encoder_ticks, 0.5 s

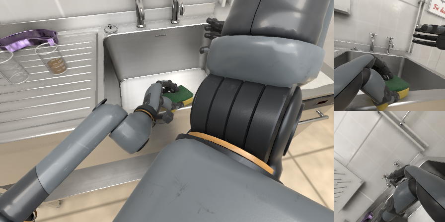R joints 163 73 86 128 -72 -108 -72, 231 -507 192, 96 29 2, 29 -95 7, 96, tips 17 -13 122, 29 106 124, 6 107 125, -18 107 121. L joints 60 1 -72 93 -157 29 -93, 259 -397 37, -35 -74 -57, -74 59 -31, 37, tips 17 -15 124, 25 -66 124, 6 -71 125, -15 -70 122. Torso joints 598. Camera 89 -63 450, 32 -51 -80, -85 -52 0
3898,2873,3028,3503,1228,820,1225,96,17,-13,122,29,106,124,6,107,125,-18,107,121,2729,2055,1233,3102,261,2376,992,37,17,-15,124,25,-66,124,6,-71,125,-15,-70,122,598

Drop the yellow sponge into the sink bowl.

3898,2878,3029,3501,1228,820,1223,96,17,-13,122,29,106,124,6,107,125,-18,107,121,2756,2013,1220,3060,234,2375,1037,22,17,-21,124,25,-66,124,6,-67,123,-15,-68,121,600
